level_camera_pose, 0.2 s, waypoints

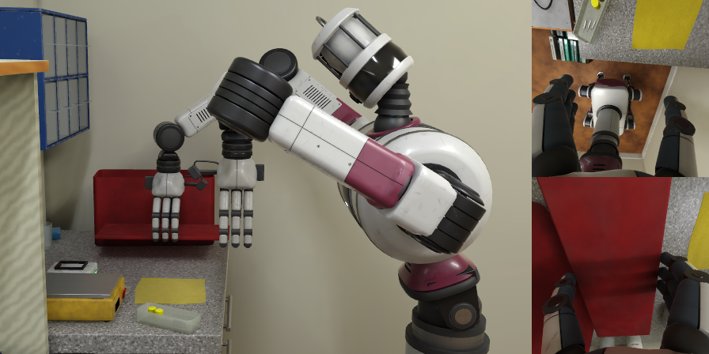R -234 437 1552, 0 100 -2, 3 -2 -100, 121, tips 0 -77 144, 23 62 146, 0 62 147, -23 62 147. L -51 344 1234, 0 100 0, -4 0 100, 126, tips 0 76 145, 23 -74 147, 0 -74 147, -23 -74 147. Camera 516, 0 19 98, 100 -3 0
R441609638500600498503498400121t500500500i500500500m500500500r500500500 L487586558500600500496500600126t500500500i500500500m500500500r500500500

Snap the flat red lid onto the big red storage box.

R441595638500600498503498400106t500519506i500491501m500491501r500491501
